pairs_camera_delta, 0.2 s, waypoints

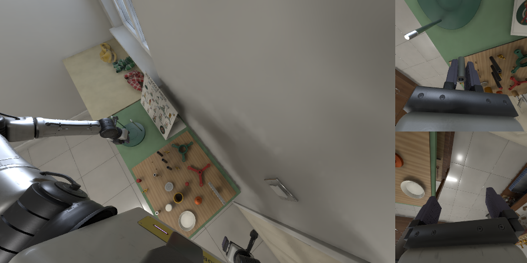R 172 534 601, 0 38 93, 89 42 -17, 94. L -433 50 789, -1 38 92, 100 -9 4, 17. Base. Head 27 68. Camera 960, 0 -38 -93

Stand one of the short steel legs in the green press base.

R: position x=+0 y=+0 z=+0 | L: position x=+0 y=-53 z=-6 rotation rx=+0.5 ry=-3.2 rz=-7.9 grip=-2 | base forward=+0 left=+0 turn_left=+0.0
